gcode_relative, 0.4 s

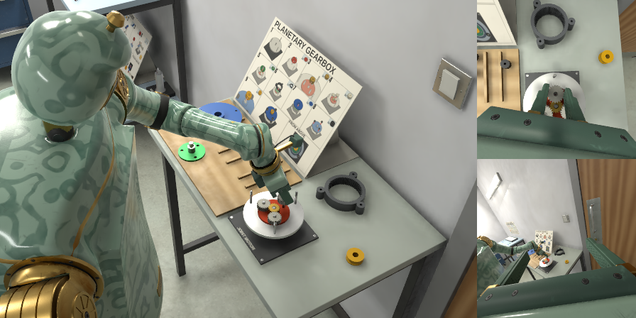R 414 -332 1318, 39 92 -7, 92 -39 -6, 110. L 436 289 913, 40 8 -91, 17 -98 -1, 29. Base. Camera 256 -589 1867, 5 73 -69, 100 -7 0

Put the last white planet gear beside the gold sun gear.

T2 G91 G1 X0.3 Y0.2 Z-8.3 A0.0 B0.0 C0.0 S17.4
